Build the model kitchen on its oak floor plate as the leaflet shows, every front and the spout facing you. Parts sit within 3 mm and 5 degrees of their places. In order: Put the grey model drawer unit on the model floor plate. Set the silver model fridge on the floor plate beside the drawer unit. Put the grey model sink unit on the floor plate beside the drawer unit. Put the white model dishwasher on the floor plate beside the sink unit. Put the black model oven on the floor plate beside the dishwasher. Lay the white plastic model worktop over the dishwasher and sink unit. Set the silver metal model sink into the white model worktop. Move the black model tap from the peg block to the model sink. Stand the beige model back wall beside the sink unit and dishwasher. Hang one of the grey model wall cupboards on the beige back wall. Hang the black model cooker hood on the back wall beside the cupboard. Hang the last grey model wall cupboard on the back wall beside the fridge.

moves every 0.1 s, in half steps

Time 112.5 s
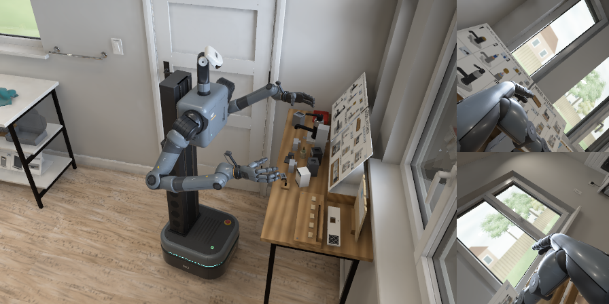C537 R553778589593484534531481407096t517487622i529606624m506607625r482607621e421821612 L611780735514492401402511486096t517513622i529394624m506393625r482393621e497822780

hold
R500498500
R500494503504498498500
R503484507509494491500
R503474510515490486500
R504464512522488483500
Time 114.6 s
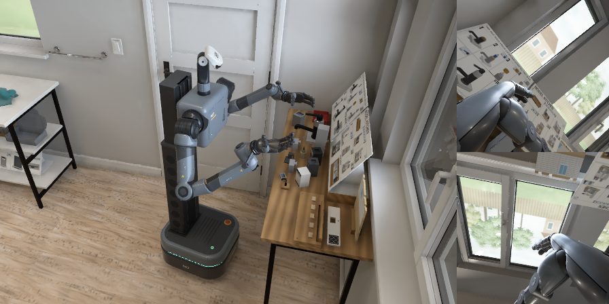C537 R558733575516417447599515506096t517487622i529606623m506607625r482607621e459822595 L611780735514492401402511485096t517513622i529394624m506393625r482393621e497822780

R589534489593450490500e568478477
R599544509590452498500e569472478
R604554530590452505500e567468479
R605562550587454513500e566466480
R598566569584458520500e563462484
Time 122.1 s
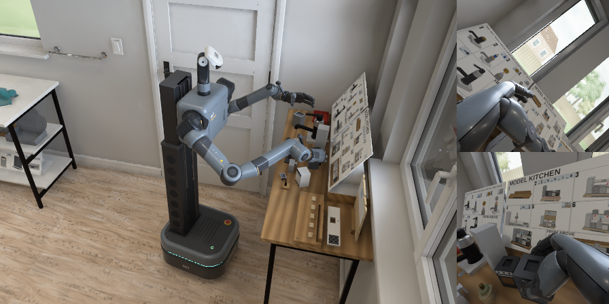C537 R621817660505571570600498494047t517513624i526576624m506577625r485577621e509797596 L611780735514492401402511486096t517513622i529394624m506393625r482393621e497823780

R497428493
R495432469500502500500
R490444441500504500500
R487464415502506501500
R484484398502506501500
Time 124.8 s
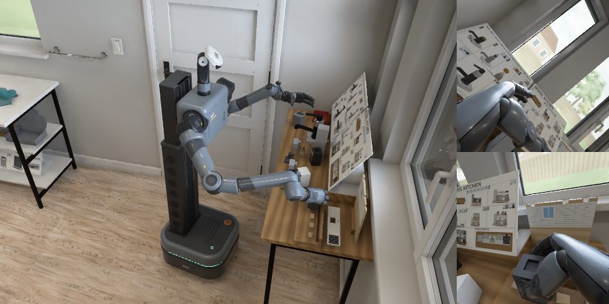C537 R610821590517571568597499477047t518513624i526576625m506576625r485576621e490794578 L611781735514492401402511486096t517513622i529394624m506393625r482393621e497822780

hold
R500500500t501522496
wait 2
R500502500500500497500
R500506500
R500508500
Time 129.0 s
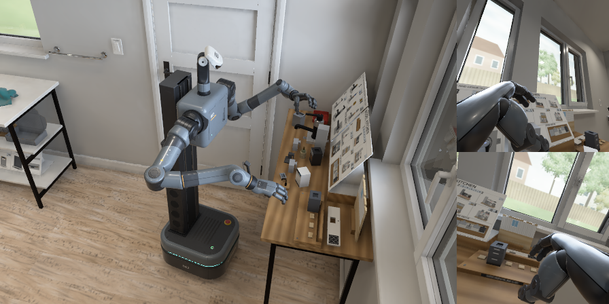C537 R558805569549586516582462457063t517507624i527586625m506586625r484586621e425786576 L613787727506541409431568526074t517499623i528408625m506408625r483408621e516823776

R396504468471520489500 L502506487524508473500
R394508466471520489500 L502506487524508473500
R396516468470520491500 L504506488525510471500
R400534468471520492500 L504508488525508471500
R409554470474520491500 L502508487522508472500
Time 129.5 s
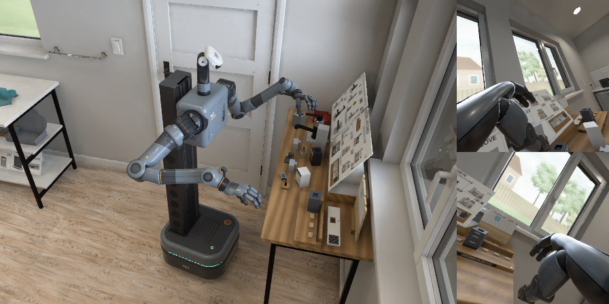C537 R531808561557580484569442457063t517507624i527586625m506586625r484586621e402798604 L614789724512558420453575547074t517499623i528408625m506408625r483408621e521821777

R424572473479516492500 L500508486522508472500
R440590477485512494500 L502508487525508471500
R454602482488510496500 L503508485525508471500
R466606488491508499500 L503508485522508472500
R473606493494506498500 L502508487522508472500
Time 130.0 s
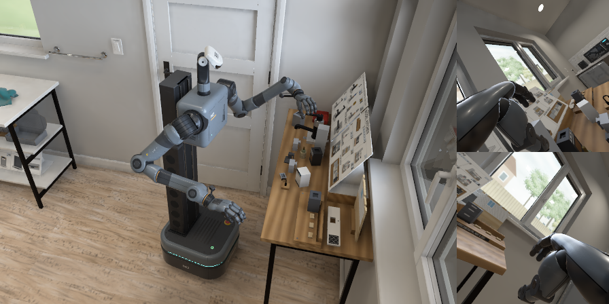C537 R516831555558574466561432459063t517507624i527586625m506586625r484586621e401811632 L615792721524570432478572566074t517499623i528408625m506408625r483408621e525819778

R476606493494504498500 L500508486525510471500
R476602493494504498500 L500508486525510471500
R479590492494504498500 L500506486522508472500
R485564497497504498500 L500508486522508472500
R494530498 L500510486524508473500
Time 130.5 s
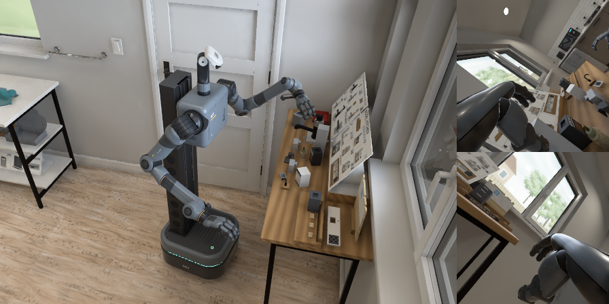C537 R510855554559570460558429461063t517507624i527586625m506586625r484586621e409818643 L616794717538575446502558581074t517499623i528408625m506408625r483408621e528817780

R498506499 L502510487525508471500
L502510487524508470500
L500508486522508472500
L499510487522508472500
L499510487524508470500
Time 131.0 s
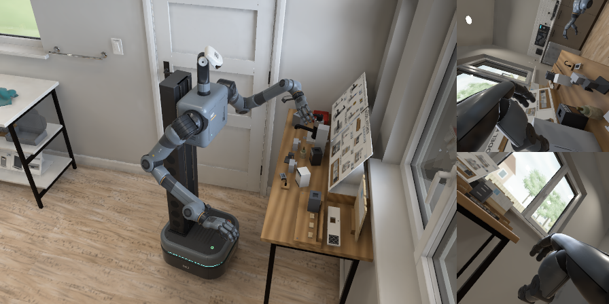C537 R510856554559570460558429460063t517507624i527586625m506586625r484586621e409819643 L617797714555573459521536591074t517499623i528408625m506408625r483408621e529815782

L499510487525508471500
L500510486524510473500
L502510487522510472500
L501510488520508475500
L500508490517504480500
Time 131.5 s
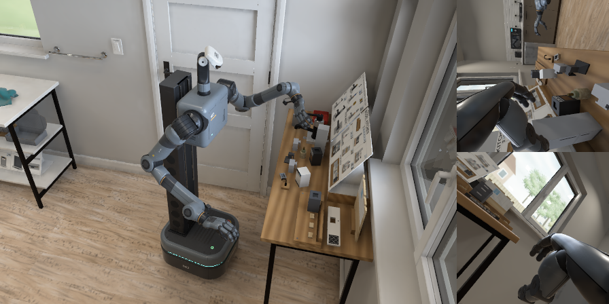C537 R510856554559570460558429460063t517507624i527586625m506586625r484586621e409819643 L618799711570565469535508593074t517499623i528408625m506408625r483408621e529813784

L499504494509502487500
L500502497505502493500
L500502500
hold
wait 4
R501502498
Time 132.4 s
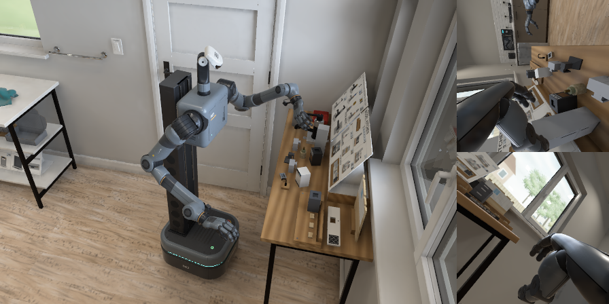C537 R510856554559570460558429460063t517507624i527586625m506586625r484586621e409818643 L618800710573561471536501593074t517499623i528408625m506408625r483408621e528812785

hold
hold
hold
L515516496
L530534489
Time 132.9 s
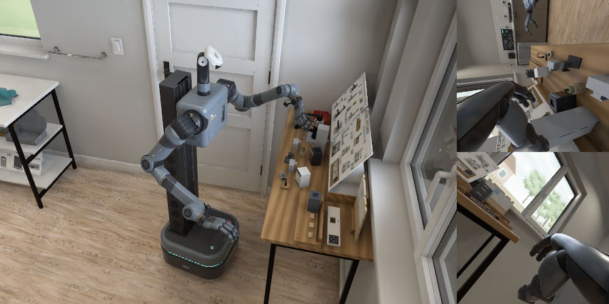C537 R510856553559570460558429460063t517507624i527586625m506586625r484586621e409819643 L620802710573562471536502593074t517499623i528408625m506408625r483408621e529812784

R500500500 L539544486
L541544487
L535538488
L528532488
L525530489
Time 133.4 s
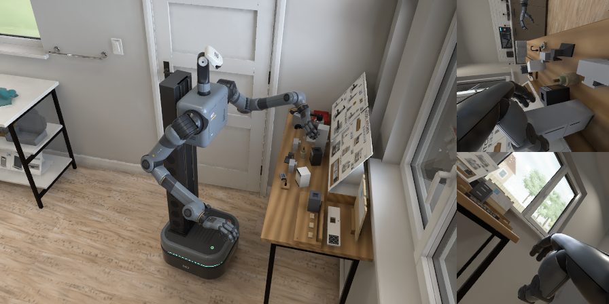C537 R510856553559570460558429460063t517507624i527586625m506586625r484586621e409819643 L629812706573562471536502593074t517499623i528408625m506408625r483408621e533814780

L524530490
L524528490
L520524492
L512514496
hold
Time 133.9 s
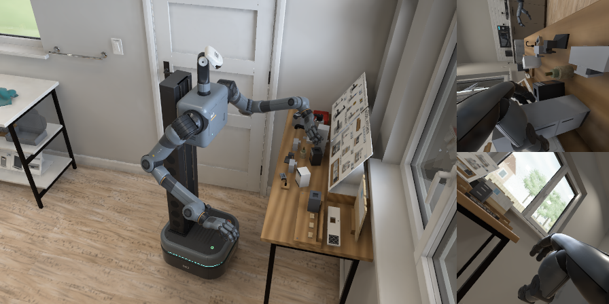C537 R510856553559570460558429460063t517507624i527586625m506586625r484586621e409819643 L634819704573562471536502593074t517499623i528408625m506408625r483408621e536814777

hold
Lt500496500i500502500m500503500r500503500
Lt500494500i500505500m500505500r500505500
Lm500505500r500505500
Lt500495500i500505500m500505500r500505500
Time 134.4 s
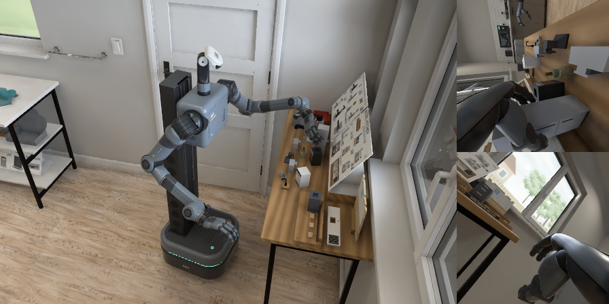C537 R510856553559570460558429460063t517507624i527586625m506586625r484586621e409819643 L634819704573561471536502593064t517493623i527413625m506413625r484413621e535814777

Lt500495500i500505500m500505500r500505500
Lt500495500i500505500m500505500r500505500
Lt500495500i500505500m500505500r500505500
Lt500496500i500505500m500505500r500505500
Lt500496500i500505500m500505500r500505500
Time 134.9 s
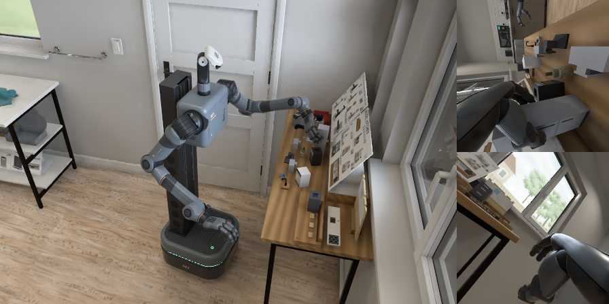C537 R510856553559570460558429460063t517507624i527586625m506586625r484586621e409819643 L634819704573561471536501593052t517488623i527420625m506420625r484420621e535814777

Lt500501500i500505500m500505500r500505500
Lt500497500i500502500m500501500r500502500
Lt500488499i500505499m500502499
Lt501479497i499508499m500503499r500502500
Lt501478496i499510498m500505498
Lt502478496i499512498m500507498
Lr500504499
hold
Lm500507499
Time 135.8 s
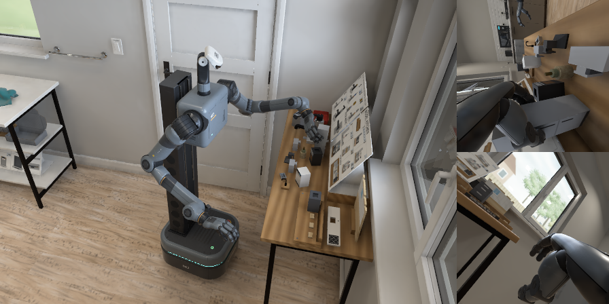C537 R510856553559570460558429460063t517507624i527586625m506586625r484586621e409819643 L634819704573561471536501593047t517485623i526422625m506422624r485422621e535814777

hold
L500494500
L500474500
L500452500
L498434499
L497426498
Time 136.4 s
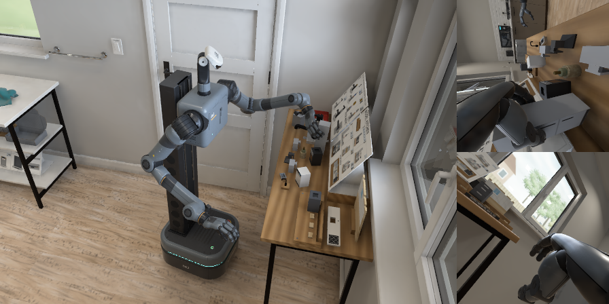C537 R510856553559570460558429460063t517507624i527586625m506586625r484586621e409819643 L634810704573562471536502593047t518485623i526422625m506422624r485422621e538812778

L498424499
L500430500
L500456500
L499482502
hold
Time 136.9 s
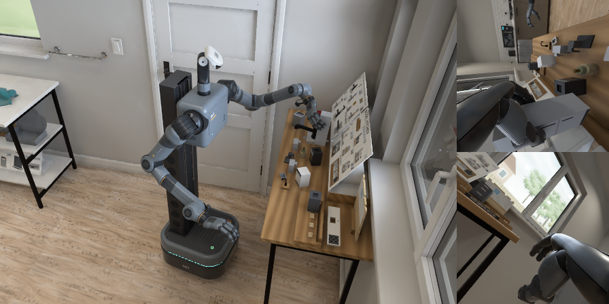C537 R510856553559570460558429460063t517507624i527586625m506586625r484586621e409819643 L634797704573562471536502593047t518485623i526422625m506422624r485422621e544807779

hold
L498498499t500478496
R498494499 L498494499
R500486500e500486500 L498484499e500488497
R500478500e502476501 L497474500e500476497
R499470502e502468501 L497466500e498468499
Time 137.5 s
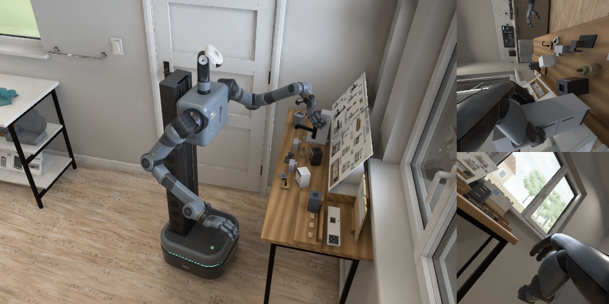C537 R510854553559570460558429460063t517507624i527586625m506586625r484586621e409816643 L634795704573562471536502593047t518485623i526422625m506422624r485422621e544805778

R497462500e500462500 L499460502e500462500
R498452499e498456499 L500450500e503456500
R500444500e497454498 L498444499e504452501
R500450500e497456498 L498450499e503454502
R498458499e500460500 L499456502e500458500
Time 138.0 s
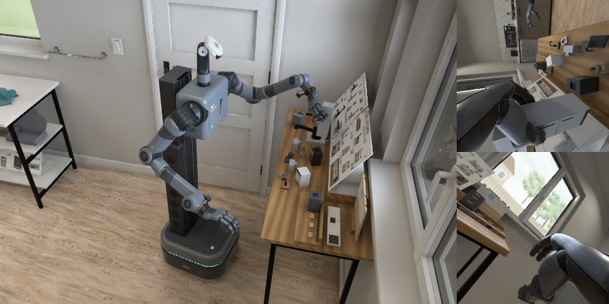C537 R510842553559570460558429460063t517507624i527586625m506586625r484586621e409805643 L634783704573561471536502593047t518485623i526422625m506422624r485422621e544793778

R498460499e502460501 L499458502e500460500
R500458500e500458500 L498456499e500458500
R500460500e500458500 L498458499e500458500
R499458502e500458500 L497456500e500458500
R499460502e502460501 L497458500e500460500
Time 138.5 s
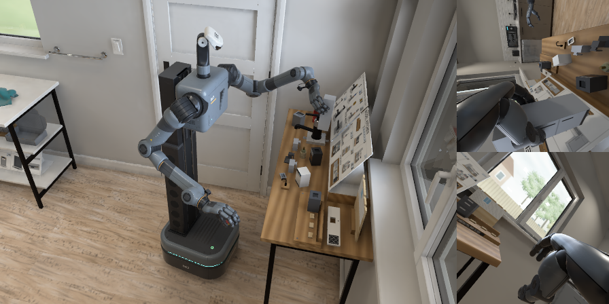C537 R510830553559570460558429460063t517507624i527586625m506586625r484586621e409793643 L634771704573562471536502593047t518485623i526422625m506422624r485422621e544782778

R500462500e502460501 L497460500e500460500
R498458499e500458500 L500458500t499478496r500503500e500458500
R498454499e498456499 L500452500e502456501
R498458499e500458500 L497456500e500458500
R500458500e500458500 L497456500e500458500
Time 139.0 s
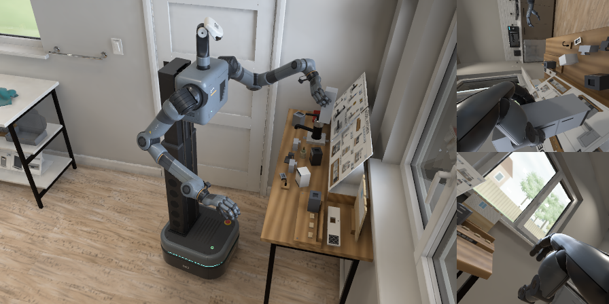C537 R510819553559571460558429460063t517507624i527586625m506586625r484586621e409782643 L634759704573562471536502593047t516485623i526422624m506422625r485422621e544771778

R499460502e502460501 L498458499e500460500
R499460502e500460500 L500456500e500460500
R498460499e500460500 L499458502e500460500
R498460499e501458498 L497456500e500458500
R498458499e500458500 L497456500e500458500
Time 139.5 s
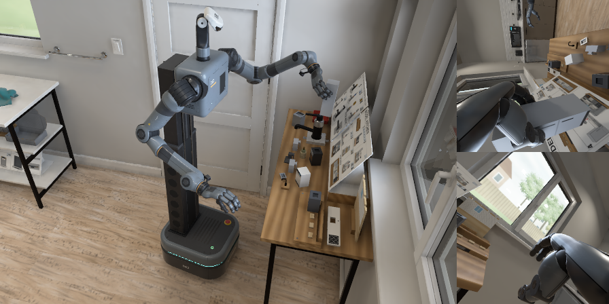C537 R510808553559570460558429460063t517507624i527586625m506586625r484586621e409771643 L634748704573562471536502593047t516485623i526422624m506422625r485422621e544760778

R500458500e500458500 L498456499e500458500
R500458500e500458500 L498456499e500458500
R500456500e500458500 L498456499e500456500
R499460502e500458500 L499458502e500458500
R497466500e502460501 L499462502e497462500
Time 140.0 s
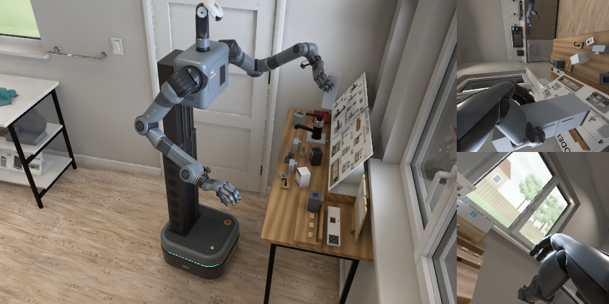C537 R510796553559570460558429460063t517507624i527586625m506586625r484586621e409760643 L634737704573562471536502593047t516485623i526422624m506422625r485422621e544749778

R498472499e506464502 L497470500e494464501
R498480499e504476501 L497480500e496476499
Re500490500 L498490499t502478496e498490499
hold
R500498500
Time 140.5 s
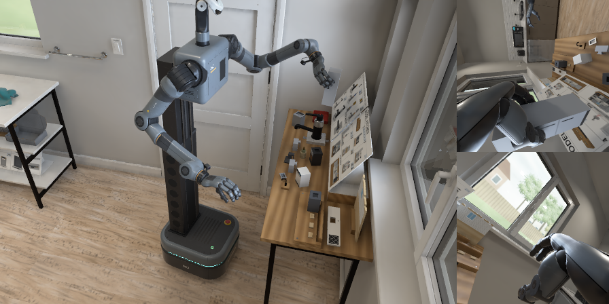C537 R510792553559570460558429460063t517507624i527586625m506586625r484586621e409755643 L634733704573562471536502593047t517485623i526422624m506422625r485422621e543743778

hold
hold
hold
B500500498
B500500492
B500500485
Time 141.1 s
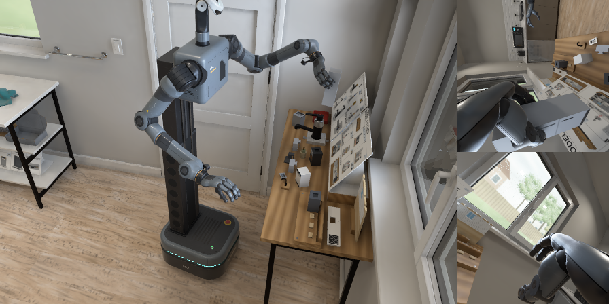C537 R508792553558570459558429459063t517507624i527586625m506586625r484586621e409755644 L635733702573562470537502593047t517485623i526422624m506422625r485422621e544743778

B500500477
B500500471
R497500498 L498496496 B500500465
B500500460
B500500454
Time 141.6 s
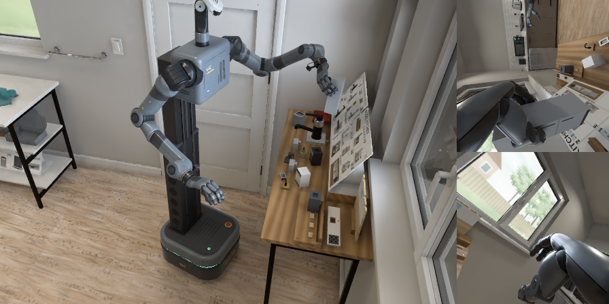C537 R490792548553570452552429453063t517507624i527586625m506586625r484586621e404754650 L634733681568562461548502587047t517485623i526422624m506422625r485422621e553743768

R497500500 B500500449
B500500443
B500500439
L497496498 B500500434
B500500430
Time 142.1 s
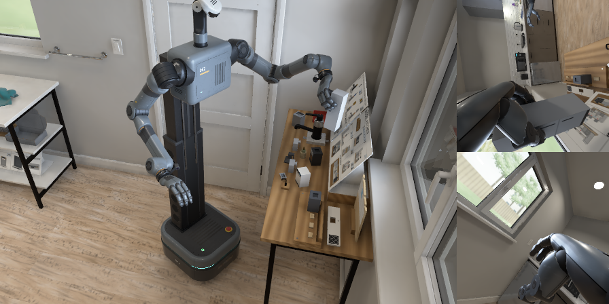C537 R457792546541570442540429442063t517507624i527586625m506586625r484586621e395754664 L627733643558562447567502575047t517485623i526422624m506422625r485422621e567743747

B500500425
R497498500 B500500422
B500500420
B500500418
B500500415
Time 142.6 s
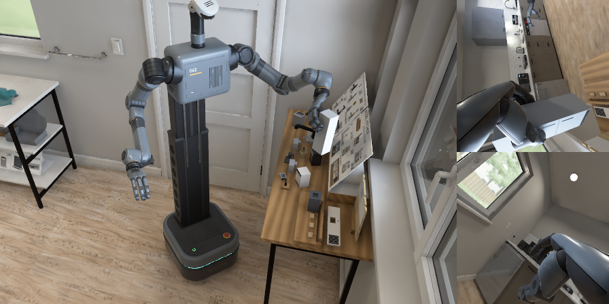C537 R414792554522570433522429433063t517507624i527586625m506586625r484586621e389754685 L605733598540562432585502552047t517485623i526422624m506422625r485422621e577743716

L497498500 B500500413
B500500413
B500500412
B500500413
R499500502 B500500413
